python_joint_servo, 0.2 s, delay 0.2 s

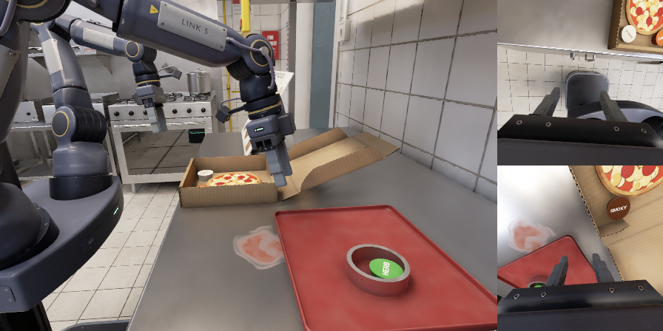R joints -17 41 0 75 -33 60 -127, 598 -122 966, 26 -9 -96, 38 93 2, 43. L joints -25 -17 -14 129 -20 63 17, 283 220 1001, 14 -14 -98, -1 -99 14, 71. Torso joints 470. Base. Camera 511 -633 1170, 4 94 -33, 100 -5 -4
right.servo_j([-0.297, 0.715, 0.006, 1.316, -0.581, 1.047, -2.216])
right.gripper.move(0.043)
left.servo_j([-0.432, -0.304, -0.248, 2.255, -0.342, 1.102, 0.305])
left.gripper.move(0.071)
torso.move(0.470)
base.move(0.000, 0.000, 0.000)

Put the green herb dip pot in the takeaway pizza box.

right.servo_j([-0.125, 0.815, -0.014, 1.052, -0.502, 1.174, -2.291])
right.gripper.move(0.040)
left.servo_j([-0.432, -0.305, -0.247, 2.255, -0.342, 1.102, 0.306])
